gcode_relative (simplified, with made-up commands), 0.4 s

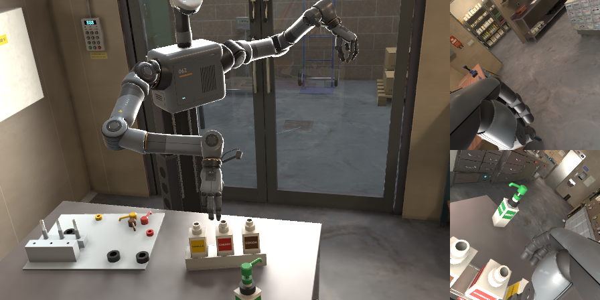R 613 -265 1077, -1 -4 -100, 76 -65 2, 58, tips 17 9 124, 27 84 124, 6 84 125, -13 40 67. L 426 537 1380, 0 0 -100, -90 -44 0, 5, tips 17 -36 124, 24 -57 125, 6 -57 125, -13 -40 67. Base. Camera 1710 -928 1906, -76 49 -43, 57 82 -7

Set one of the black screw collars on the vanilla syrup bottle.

T1 G91 G1 X-59.8 Y-72.7 Z-17.0 A0.2 B-0.1 C-5.9 S57.9
T2 G91 G1 X0.0 Y0.0 Z0.0 A0.0 B0.0 C0.0 S4.9
